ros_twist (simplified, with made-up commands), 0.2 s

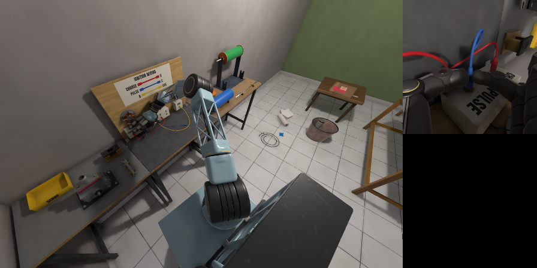R 851 59 49, -8 72 -69, -12 68 73, 4, tips 0 -14 158, 30 103 174, 0 13 161, -30 95 176. Base. Camera 0 154 830, 52 -41 -75, -62 -78 0

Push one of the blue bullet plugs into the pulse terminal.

twist: {linear: {x: 0.027, y: 0.003, z: -0.001}, angular: {x: 0.01, y: -0.04, z: -0.06}}
gripper: {position: 0.000}
thumb: {thumb_x: 0.000, thumb_y: 0.000, thumb_z: 0.000}
index: {index_x: 0.000, index_y: 0.000, index_z: 0.000}
middle: {middle_x: 0.000, middle_y: 0.000, middle_z: 0.000}
ring: {ring_x: 0.000, ring_y: 0.000, ring_z: 0.000}
cmd_vel: {linear: {x: 0.000, y: 0.000}, angular: {z: 0.00}}
